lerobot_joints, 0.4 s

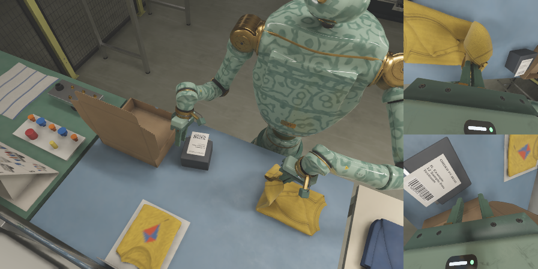R joints 0 16 20 131 152 137 35, 371 -370 147, 40 0 -92, 92 -1 40, 34. L joints 55 31 -65 117 100 -106 108, 375 51 168, 0 -32 -95, -1 -95 32, 4. Torso joints 407. Base. Camera 854 -15 1060, -49 -26 -83, -43 90 -3
{"right_j1.pos": 0.3, "right_j2.pos": 16.0, "right_j3.pos": 20.1, "right_j4.pos": 131.2, "right_j5.pos": 152.2, "right_j6.pos": 136.8, "right_j7.pos": 34.9, "right_grip.pos": 31, "left_j1.pos": 55.3, "left_j2.pos": 31.2, "left_j3.pos": -65.0, "left_j4.pos": 116.6, "left_j5.pos": 99.9, "left_j6.pos": -106.3, "left_j7.pos": 107.9, "left_grip.pos": 4, "t1.pos": 406.9, "forward.pos": 0.0, "left.pos": 0.0, "turn_left.pos": 0.0}

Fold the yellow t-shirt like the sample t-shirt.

{"right_j1.pos": 0.4, "right_j2.pos": 16.0, "right_j3.pos": 20.1, "right_j4.pos": 131.1, "right_j5.pos": 152.2, "right_j6.pos": 136.8, "right_j7.pos": 34.9, "right_grip.pos": 31, "left_j1.pos": 42.7, "left_j2.pos": 42.0, "left_j3.pos": -54.5, "left_j4.pos": 117.7, "left_j5.pos": 98.3, "left_j6.pos": -91.9, "left_j7.pos": 86.5, "left_grip.pos": 5, "t1.pos": 406.9, "forward.pos": 0.0, "left.pos": 0.0, "turn_left.pos": 0.0}
